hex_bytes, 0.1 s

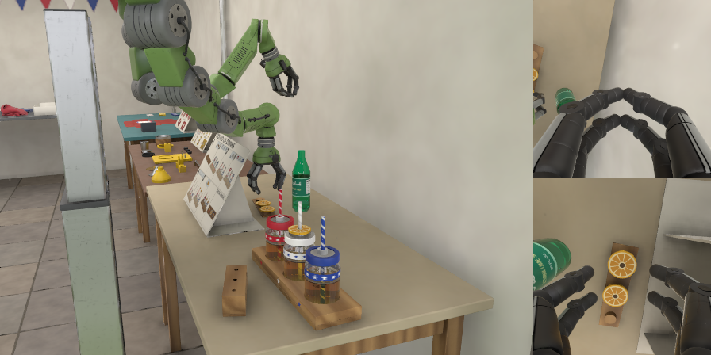R -5 446 1564, 0 100 0, -91 0 -42, 64, tips 19 -40 146, 18 40 146, -18 40 146, -18 -40 147. L 86 128 1731, 44 85 29, 72 -52 46, 0, tips 18 7 146, 18 -6 146, -18 -9 146, -18 4 146. Base. Camera 543, 0 25 97, 100 1 0

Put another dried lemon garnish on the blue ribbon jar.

8017FC87D8008008007E2800800800800800800800800800800800800800800800800800800FFE800800800800800800800800800800800800800800800
